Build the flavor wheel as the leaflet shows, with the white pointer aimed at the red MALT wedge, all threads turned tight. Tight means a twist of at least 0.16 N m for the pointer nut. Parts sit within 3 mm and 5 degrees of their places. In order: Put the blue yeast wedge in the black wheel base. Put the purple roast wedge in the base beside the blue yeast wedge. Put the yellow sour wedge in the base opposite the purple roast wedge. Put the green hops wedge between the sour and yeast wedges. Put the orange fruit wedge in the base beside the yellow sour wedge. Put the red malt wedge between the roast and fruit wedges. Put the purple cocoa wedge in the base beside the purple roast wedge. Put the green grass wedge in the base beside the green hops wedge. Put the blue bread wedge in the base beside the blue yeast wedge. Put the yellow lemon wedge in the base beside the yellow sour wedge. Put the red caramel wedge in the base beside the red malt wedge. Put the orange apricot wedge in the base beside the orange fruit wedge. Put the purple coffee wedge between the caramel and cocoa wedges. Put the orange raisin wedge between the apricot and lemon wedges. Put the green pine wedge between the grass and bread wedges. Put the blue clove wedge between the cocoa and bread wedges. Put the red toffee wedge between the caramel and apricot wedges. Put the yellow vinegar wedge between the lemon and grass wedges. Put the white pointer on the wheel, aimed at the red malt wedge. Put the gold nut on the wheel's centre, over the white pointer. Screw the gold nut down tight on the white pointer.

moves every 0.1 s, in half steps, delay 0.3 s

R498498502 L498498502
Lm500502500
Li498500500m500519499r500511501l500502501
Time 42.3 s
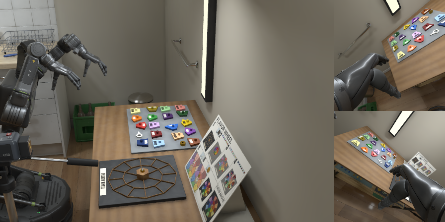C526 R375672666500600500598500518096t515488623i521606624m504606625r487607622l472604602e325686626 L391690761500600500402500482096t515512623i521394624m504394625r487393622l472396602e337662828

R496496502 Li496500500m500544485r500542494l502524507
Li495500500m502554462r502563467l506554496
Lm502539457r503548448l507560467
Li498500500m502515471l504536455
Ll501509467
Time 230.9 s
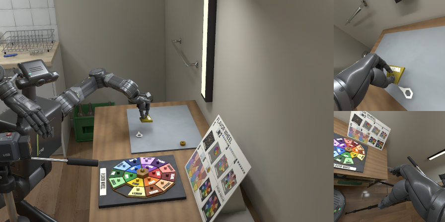C526 R384656529499600501596501473096t515488623i521606624m504606625r487607622l472604602e333658482 L465727694500600501440501420002t515467624i516444625m507455562r490457556l478458551e402686736

L489500370498572502500e537458469
L489502370498572502500
L489502372498572502500
L487502370498572502500
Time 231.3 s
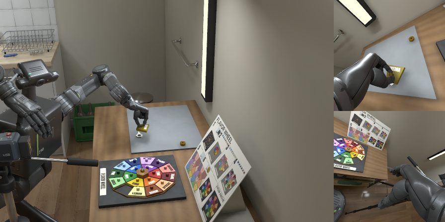C526 R384656529499600501596501473096t515488623i521606624m504606625r487607622l472604602e333658482 L463727672500600501412501452002t515467624i516444625m507455562r490457556l478458551e407680732

L487502370498572502500e547466449
L489502368498572500500
L489502370498572500500
L487502370496572502500
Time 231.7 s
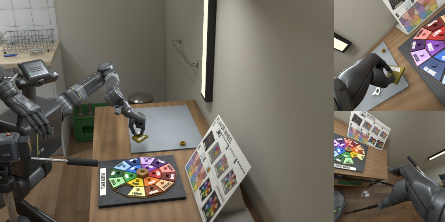C526 R384656529499600501596501473096t515488623i521606624m504606625r487607622l472604602e333658482 L460727647500600501400500498002t515467624i516444625m507455562r490457556l478458551e416674724

L489500372496572502500e547482433
L489500370498572502500
L489500370498572502500
L487502370498572502500
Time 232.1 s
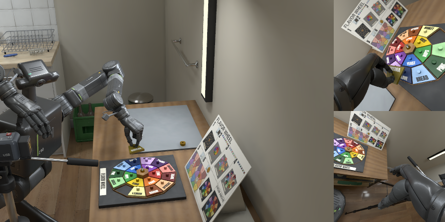C526 R384656529499600501596501473096t515488623i521606624m504606625r487607622l472604602e333658482 L458728622500600501410500545002t515467624i516444625m507455562r490457556l478458551e426668713

L489502370496572502500e548510407
L489504370496572502500e546516397
L489510372496570502500
L490528386498562500500
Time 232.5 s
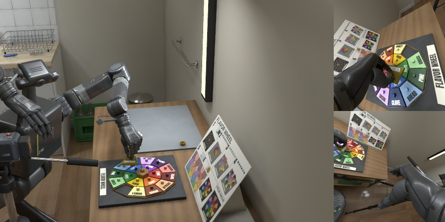C526 R384656529499600501596501473096t515488623i521606624m504606625r487607622l472604602e333658482 L455728597500600502442499581002t515467624i516444625m507455562r490457556l478458551e435666697

L492542410498550500500
L495542444498532502500
L497532474496514502500
L498516494496504500500
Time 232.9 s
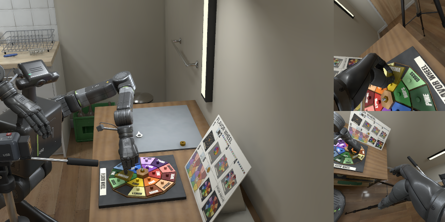C526 R384656529499600501596501473096t515488623i521606624m504606625r487607622l472604602e333658482 L453732572500600502486498599002t515467624i516444625m507455562r490457556l478458551e445674673

hold
L498498500
Lt502488497i502510497
hold
